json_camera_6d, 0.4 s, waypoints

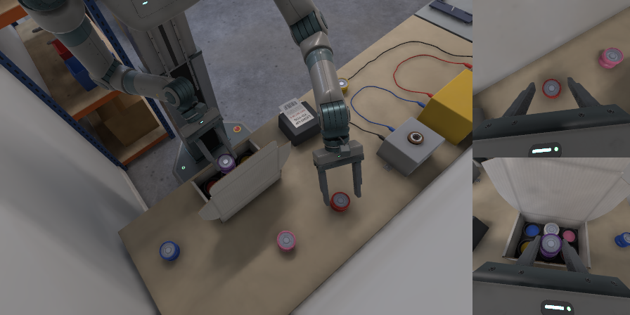R -36 10 915, 51 79 34, -78 59 -19, 56. L 321 118 852, 24 88 41, -97 26 1, 85. Base. Camera 908, -14 -48 -87
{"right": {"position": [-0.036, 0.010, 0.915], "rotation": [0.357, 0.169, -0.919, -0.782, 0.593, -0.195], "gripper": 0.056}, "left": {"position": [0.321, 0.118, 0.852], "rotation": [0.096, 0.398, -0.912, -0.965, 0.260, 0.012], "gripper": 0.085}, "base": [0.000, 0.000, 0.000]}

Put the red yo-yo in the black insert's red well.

{"right": {"position": [-0.030, 0.033, 0.954], "rotation": [0.357, 0.168, -0.919, -0.782, 0.592, -0.196], "gripper": 0.050}, "left": {"position": [0.324, 0.130, 0.874], "rotation": [0.096, 0.399, -0.912, -0.965, 0.260, 0.012], "gripper": 0.085}, "base": [0.000, 0.000, 0.000]}
